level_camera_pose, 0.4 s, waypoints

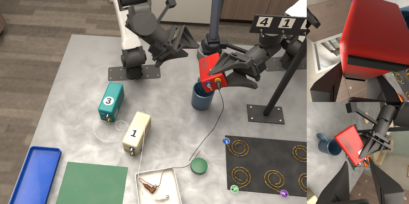R 100 605 600, 78 58 -24, 56 -82 -14, 47. L 175 672 544, -77 27 -58, 47 85 -23, 50. Camera 850, -1 82 57, 100 1 0
R525651400578558476556418486047 L544668386423527442547585477050

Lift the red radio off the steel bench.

R540655395566575497575435488034 L554675394429544446568563462040
